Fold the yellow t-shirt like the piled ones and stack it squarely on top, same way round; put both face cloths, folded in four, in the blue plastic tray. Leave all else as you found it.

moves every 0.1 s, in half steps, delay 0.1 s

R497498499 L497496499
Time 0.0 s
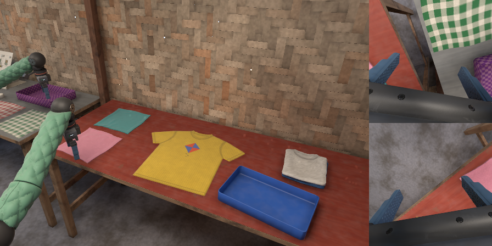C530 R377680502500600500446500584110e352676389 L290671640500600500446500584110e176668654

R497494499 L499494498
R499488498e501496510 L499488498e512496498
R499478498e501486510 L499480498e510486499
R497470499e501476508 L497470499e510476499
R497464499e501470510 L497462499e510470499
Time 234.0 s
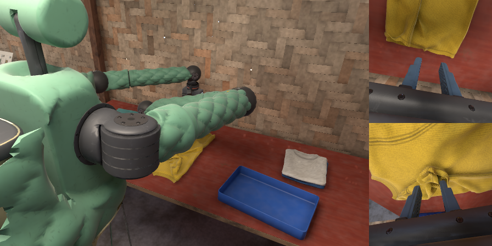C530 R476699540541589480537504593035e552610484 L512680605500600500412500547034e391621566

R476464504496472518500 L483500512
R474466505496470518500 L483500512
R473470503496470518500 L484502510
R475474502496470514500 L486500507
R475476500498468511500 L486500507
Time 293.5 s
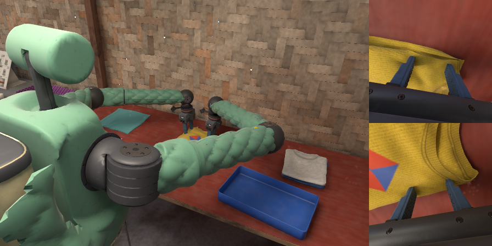C530 R539714583492600505551500586056e574634459 L507714602508600495550500586057e382643568

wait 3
R497498499 L499498498
R497502499 L499500498
R497504499 L499502498
R497504499 L497502499
R497504499 L497502499
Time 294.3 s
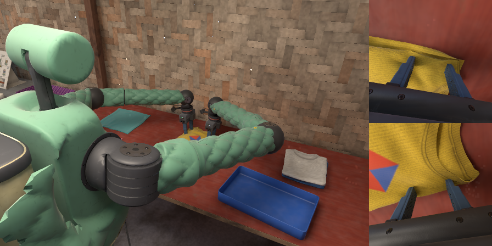C530 R539715583492600505551500586056e574635459 L507714602508600495550500586057e382643568

R497504499 L497502499
R497504499 L499502498
hold
L499502498
R497504499 L497504499
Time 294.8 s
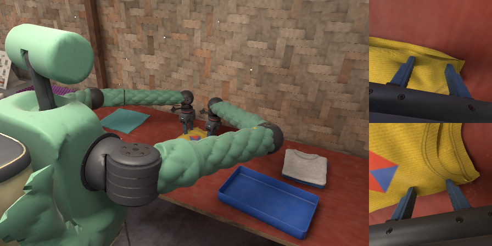C530 R539715583492600505551499586056e574635459 L507715602508600495550500586057e382643567

hold
hold
L499504498
R497506499
hold
hold
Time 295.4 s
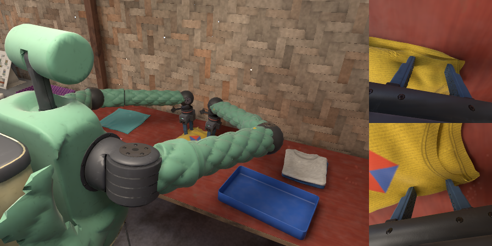C530 R539715583492600505551499586056e574635459 L507715602508600495550500586057e382644567

R499504498
hold
hold
hold
hold
L497504499
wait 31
R497504497500500500496 L497504499501500502495
L497504497
R496504495500500500490 L496504495502500499490
R495504493 L495504493
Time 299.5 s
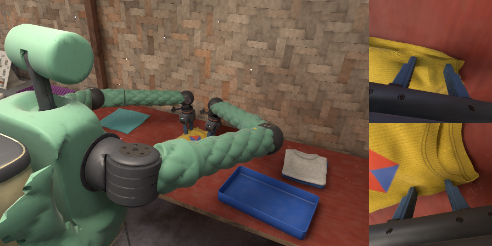C530 R539715583492600506551499586046e574636459 L507715601507600495550500586047e383644567

R495504491497500499496 L495504493500500500495
R495506491 L495504493
R495506493498500501495 L494504496500500500495
R495504493 L495504493
R495504493500500500494 L495504493501500502495
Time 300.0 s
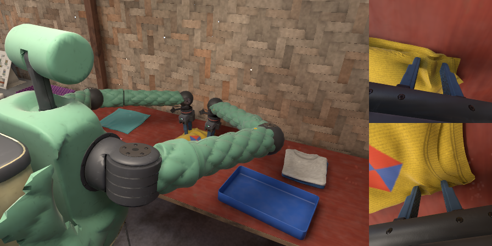C530 R538715582492600505551500586039e574635459 L507715601508600496550500586038e381644567

R495506491 L495504493
R495506491498500501495 L495504493500500500494
L494504494
R495504493497500499494 L494504494500500500495
R495506491 L494506494
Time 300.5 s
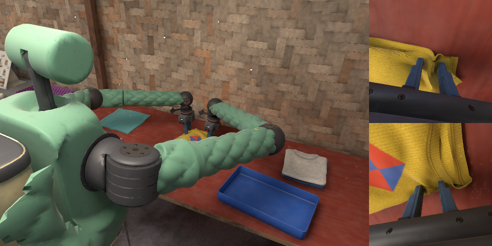C530 R537715581492600505551500586024e575636458 L506715599508600496550500586024e380644568

R495506491500500500495 L494506494500500500495
L494504494
R497504492498500501494 L495504493501500502494
R495504493 L495506493
R495506493500500500494 L495506493500500500494
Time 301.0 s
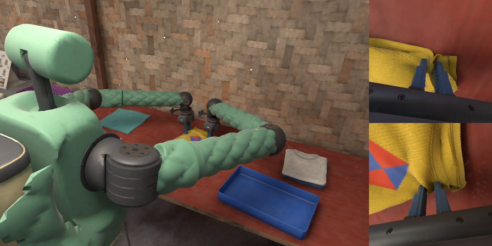C530 R537715580492600505551500586016e575636457 L506715598508600496550500586016e379644568

R495506491 L494504494
R497504491498500501495 L494506494498500501495
hold
R496506495497500499495
R497506497499500498495
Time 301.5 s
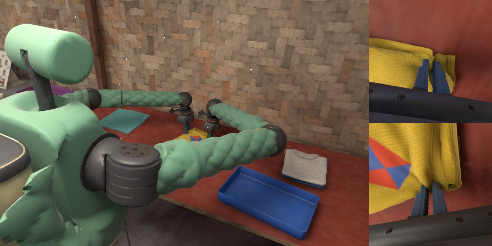C530 R536715579492600505551500586008e576636456 L505715598508600495550500586009e379644568

L495504498
hold
R499504496 L497506497
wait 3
R497506497
hold
L495504498
R499504496
L497506497
hold
hold
R497506497
hold
L495504498
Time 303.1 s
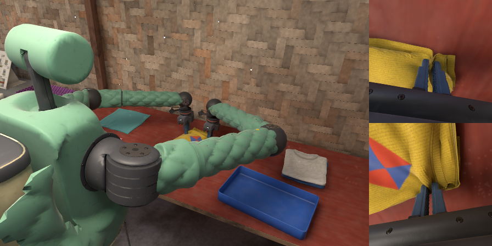C530 R536715579493600506551499586008e576635456 L505715597508600495550500586009e379645568

R499504496
L497506497
hold
hold
R497506497
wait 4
L497504497
R499504496
hold
L497506497
R497506497
hold
hold
R497504497
hold
hold
L497504497
R499506496
hold
R497504497
L497506497
hold
hold
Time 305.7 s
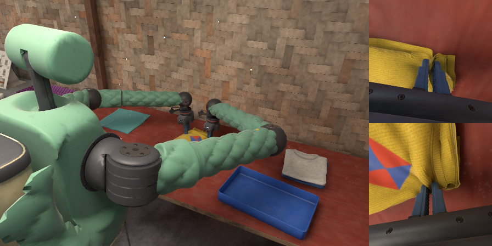C530 R536715579493600506551499586008e576635457 L505715597508600496550500586009e379645568

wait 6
R499506496
hold
hold
hold
R498500494498500501500 L495498498
R500492494 L493492498501500502500
R500484494496500499500 L494484500
R498476494 L493476498
R495470493 L494470496
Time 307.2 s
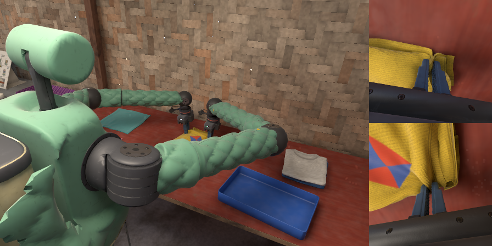C530 R536714579492600504551501586007e576635456 L505714598507600496550500586008e378644568

R495470491 L494470494
R497472492 L494470494
R497472492 L494472494
R495472491 L495474491
R493472492 L494474489
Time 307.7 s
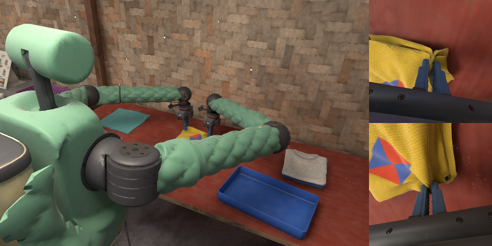C530 R536707577492600504551501586007e577632455 L504706596507600496550500586008e376641569

R494472489 L492472490
R492472488 L492472490
R492478490 L492478490
R494484494 L495484491
R497490497 L496490495
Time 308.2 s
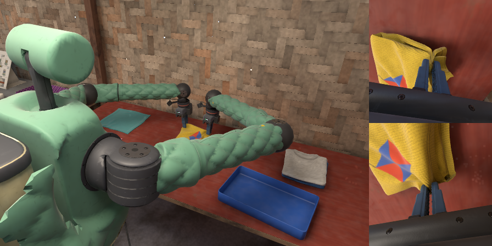C530 R534701575493600504551501586007e579629453 L502701594507600496550500586008e374639570

hold
hold
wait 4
R497496497
R495490493 L495490493
R492482488 L492482488
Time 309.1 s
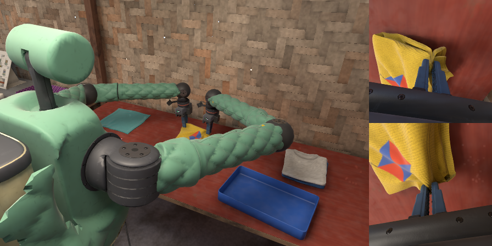C530 R534700574492600503551501586007e579628453 L502700593507600496550500586008e374638570

R489472481 L487472481e501492502
R486466477 L486468477e499488503
R485464476 L485464476
R485466476502500499500 L486464477
R486466477 L486464479
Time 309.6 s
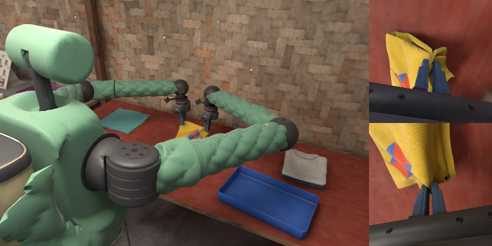C530 R531693570493600504551500586007e582625450 L499693588507600496550500586008e370635571

R488464479 L487464481
R489462481 L487462481
R487462481 L486462479
R486460479 L486462479
R486460479 L486460479
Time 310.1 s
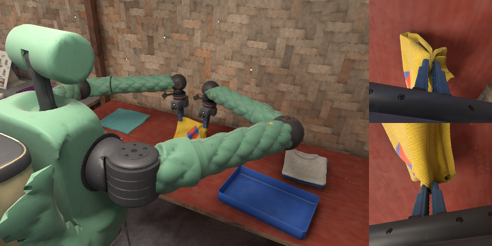C530 R528684564493600505551500586007e584622446 L496684583507600496550500586008e366632572

R489460481 L489460481
R490458482 L490460482e501484502
R492458488 L492458488
R494458494 L494458494
R496458495e495484510 L496458495
